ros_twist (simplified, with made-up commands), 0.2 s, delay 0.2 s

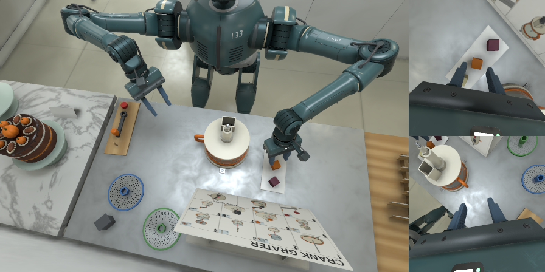R 413 -151 1029, 30 38 -87, 78 -62 0, 48. L 477 276 877, 23 13 -97, 48 -88 0, 45. Base. Camera 742 106 1648, -37 -14 -92, -19 98 -7

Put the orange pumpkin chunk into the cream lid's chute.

right_twist: {linear: {x: 0.000, y: -0.005, z: 0.000}, angular: {x: 0.00, y: 0.00, z: 0.00}}
right_gripper: {position: 0.048}
left_twist: {linear: {x: 0.000, y: 0.000, z: 0.000}, angular: {x: 0.00, y: 0.00, z: 0.00}}
left_gripper: {position: 0.045}
cmd_vel: {linear: {x: 0.000, y: 0.000}, angular: {z: 0.00}}
